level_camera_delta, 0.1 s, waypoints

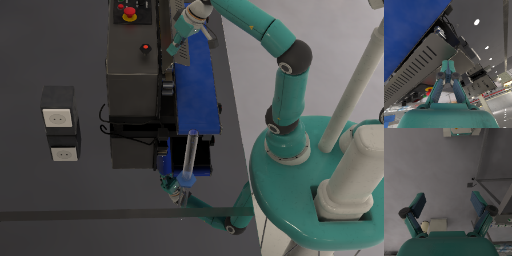R 770 1081 1518, 0 100 0, -100 0 -7, 96. L 40 1043 1115, -38 92 -3, -60 -27 -76, 0. Camera 1380, 7 78 62, 100 -9 0

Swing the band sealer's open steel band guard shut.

R500500500 L520524502499503498501
